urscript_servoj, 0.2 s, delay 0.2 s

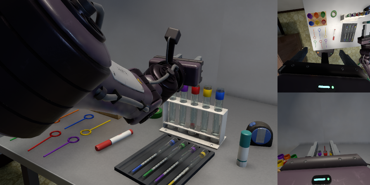R joints 16 45 -51 85 28 7 49, 636 -216 260, 95 33 0, 33 -95 1, 40. L joints 127 15 -119 86 -75 37 156, 523 75 466, 0 0 -100, 0 -100 0, 110. Torso joints 912. Camera 65 -619 449, 65 66 -37, 71 -70 0
servoj([0.2716, 0.7816, -0.8946, 1.4857, 0.4808, 0.1299, 0.8486]) # right
rq_move(163) # right
servoj([2.2175, 0.2636, -2.0731, 1.4928, -1.3177, 0.6402, 2.7226]) # left
rq_move(0) # left
set_torso([0.912])

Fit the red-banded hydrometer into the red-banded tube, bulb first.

halt
